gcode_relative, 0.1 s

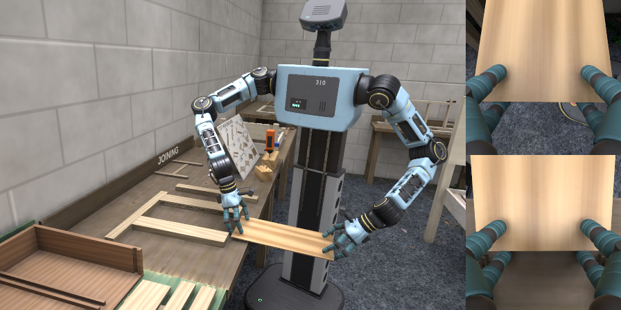R 404 -100 803, -11 31 -94, 94 33 -1, 76, tips 19 -46 131, 19 46 131, -19 46 131, -19 -46 131. L 300 200 783, 23 -65 -73, -94 -33 0, 76, tips 19 46 131, 19 -46 131, -19 -46 131, -19 46 131. Base. Camera 1227 416 1376, -79 -53 -31, -57 82 4

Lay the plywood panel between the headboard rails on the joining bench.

T1 G91 G1 X-0.2 Y0.5 Z0.1 A0.0 B0.0 C0.0 S75.7
T1 M100 (ring) 0.0 -0.3 -1.0
T2 G91 G1 X0.0 Y0.4 Z2.8 A0.4 B0.2 C0.0 S75.7
